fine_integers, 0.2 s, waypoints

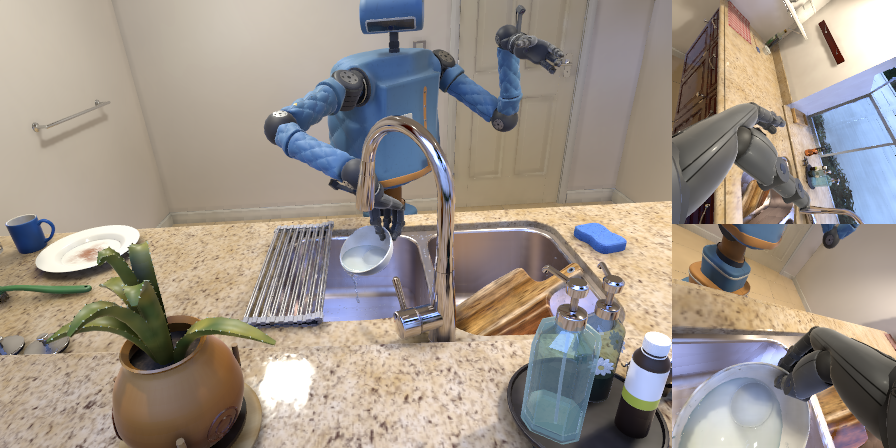R 411 -475 237, 6 -5 -100, -1 100 -5, 0, tips 17 39 123, 24 54 125, 6 53 124, -13 50 121. L 509 85 626, 40 -91 -2, -84 -38 38, 96, tips 17 13 122, 29 -106 123, 6 -107 125, -18 -107 121. Camera 1123 -1235 792, -69 58 -44, 67 74 -8
41124,-47476,23660,-131,30835,-839,0,1695,3947,12280,2413,5440,12516,560,5301,12449,-1282,4987,12093,50870,8506,62620,16114,-6519,12209,9600,1685,1262,12196,2905,-10595,12350,560,-10687,12460,-1799,-10704,12098

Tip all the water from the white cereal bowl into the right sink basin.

41203,-47161,25592,872,30820,1278,0,2269,7465,10349,2213,3036,11306,560,4138,11807,-1202,4532,11898,50869,8536,62615,16114,-6515,12213,9600,1683,1261,12197,2906,-10594,12350,560,-10686,12460,-1799,-10704,12098
